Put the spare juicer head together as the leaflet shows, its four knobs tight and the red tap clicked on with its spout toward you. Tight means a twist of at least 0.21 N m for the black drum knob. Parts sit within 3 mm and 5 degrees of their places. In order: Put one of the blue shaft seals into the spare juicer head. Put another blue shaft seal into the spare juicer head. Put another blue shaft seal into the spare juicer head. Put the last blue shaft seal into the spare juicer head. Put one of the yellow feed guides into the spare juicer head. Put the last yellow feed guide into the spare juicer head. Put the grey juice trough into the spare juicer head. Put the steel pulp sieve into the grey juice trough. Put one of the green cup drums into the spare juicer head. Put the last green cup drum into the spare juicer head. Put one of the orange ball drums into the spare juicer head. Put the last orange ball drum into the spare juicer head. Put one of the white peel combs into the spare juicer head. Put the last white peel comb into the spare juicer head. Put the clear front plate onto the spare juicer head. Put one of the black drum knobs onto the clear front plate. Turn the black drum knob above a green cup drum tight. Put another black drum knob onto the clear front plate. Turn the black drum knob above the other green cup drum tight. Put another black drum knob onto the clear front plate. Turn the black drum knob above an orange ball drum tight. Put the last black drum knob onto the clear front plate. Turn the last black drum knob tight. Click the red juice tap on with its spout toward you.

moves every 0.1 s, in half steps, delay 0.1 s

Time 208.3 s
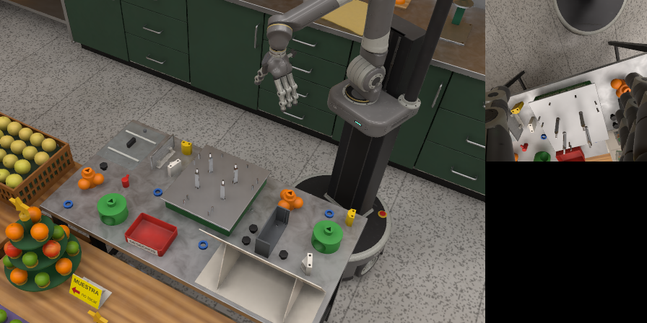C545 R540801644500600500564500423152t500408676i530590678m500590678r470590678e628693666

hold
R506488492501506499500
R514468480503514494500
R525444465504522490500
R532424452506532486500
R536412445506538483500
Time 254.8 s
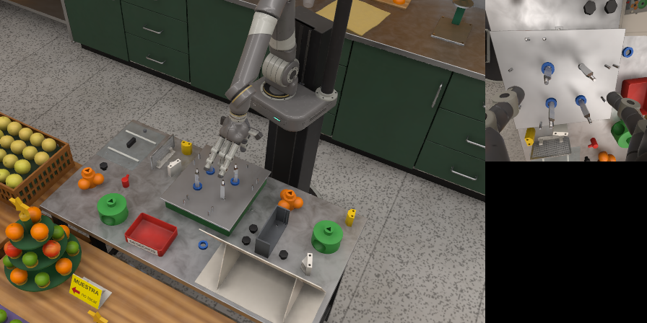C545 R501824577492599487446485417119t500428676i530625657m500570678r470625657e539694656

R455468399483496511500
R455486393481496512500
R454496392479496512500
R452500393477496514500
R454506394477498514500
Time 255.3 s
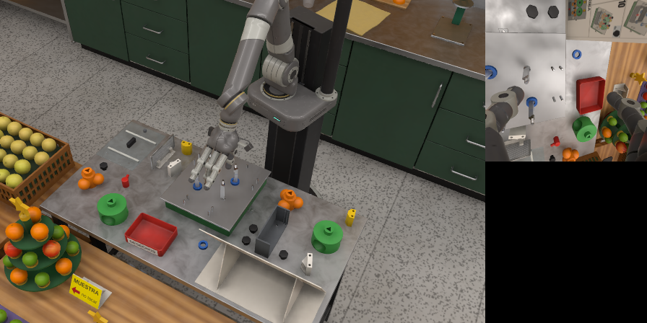C545 R487820548482594471452466419119t500428676i530625657m500570678r470625657e530698643

R454514394479498512500
R454530397479496512500
R456548403479496512500
R463570416480496511500
R470586432484498510500
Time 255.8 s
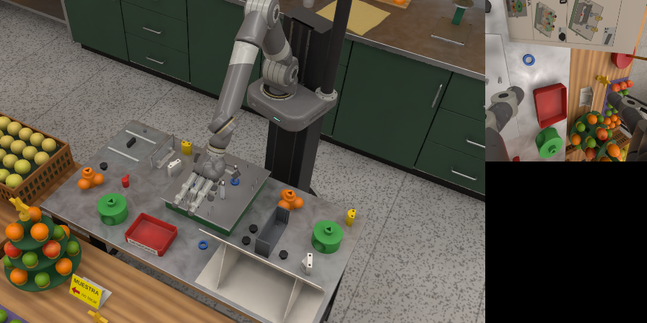C545 R475830521474585455458448425119t500427676i530625657m500570678r470625657e521709623

R477600450487498507500
R485604467490498504500
R490594484493500504500
R496578493
R500556497
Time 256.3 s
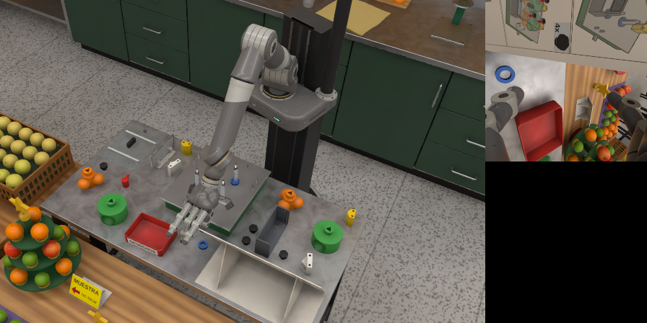C545 R471856512472581449461442429119t500427676i530625657m500570678r470625657e522724603

R499536501
R499518501
R501506501
hold
hold
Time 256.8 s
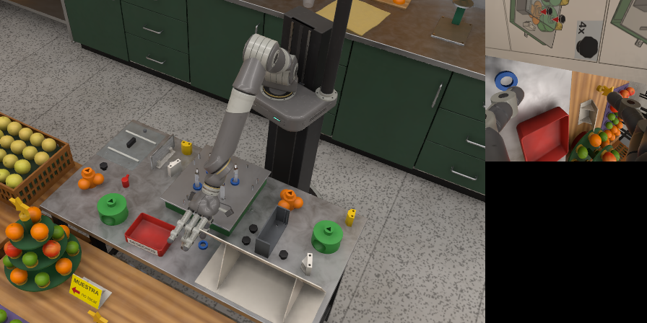C545 R471861512471581449461441429119t500427676i530625657m500570678r470625657e523727599

R499500501
hold
R500502500
R500518500
R500534500501498499500
R500542500
R497538500
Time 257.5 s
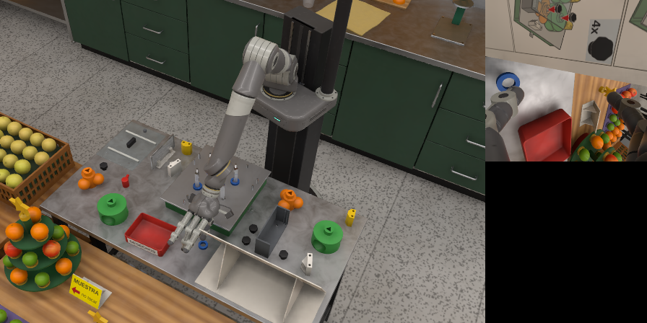C545 R471866512472581449461442428119t500427676i530625657m500570678r470625657e521731597

R501530501
R501520501
R500512500
hold
hold
